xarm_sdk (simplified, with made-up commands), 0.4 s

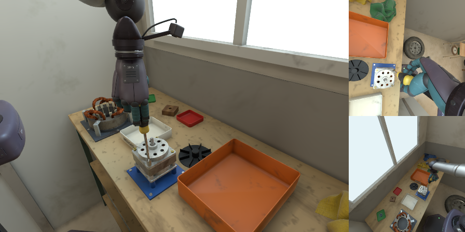R 417 -252 1120, 18 43 -88, -48 -74 -47, 30, tips 15 25 124, 24 70 125, 6 72 125, -10 42 56, -22 42 51. Base. Camera 221 -652 1360, 51 69 -51, 78 -62 -5
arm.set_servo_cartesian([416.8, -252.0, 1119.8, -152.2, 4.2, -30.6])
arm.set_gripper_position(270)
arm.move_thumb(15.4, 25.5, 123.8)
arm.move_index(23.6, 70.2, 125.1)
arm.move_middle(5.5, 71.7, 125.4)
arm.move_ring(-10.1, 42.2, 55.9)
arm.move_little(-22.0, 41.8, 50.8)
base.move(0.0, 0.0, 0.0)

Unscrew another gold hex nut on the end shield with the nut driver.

arm.set_servo_cartesian([419.6, -250.2, 1119.3, -151.7, 3.7, 37.2])
arm.set_gripper_position(139)
arm.move_thumb(15.5, 38.8, 120.0)
arm.move_index(22.5, 60.9, 123.1)
arm.move_middle(5.7, 61.4, 121.7)
arm.move_ring(-10.2, 42.4, 55.8)
arm.move_little(-21.5, 41.3, 51.0)
base.move(0.0, 0.1, 0.0)
